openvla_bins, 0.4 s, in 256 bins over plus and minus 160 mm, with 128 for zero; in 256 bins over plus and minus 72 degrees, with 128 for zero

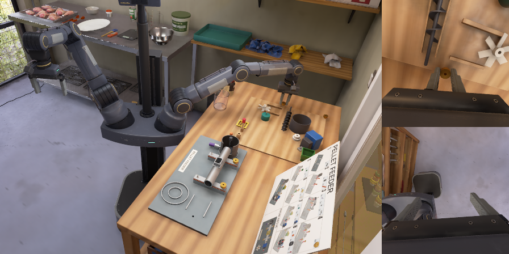R -602 -154 1204, -5 78 62, -100 -8 2, 110. L 541 -143 1624, -6 78 62, -97 -18 14, 24. Base. Camera 910, 5 -78 -62

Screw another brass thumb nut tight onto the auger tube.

128 128 128 128 128 128 255 107 130 72 129 107 111 1 128 128 128
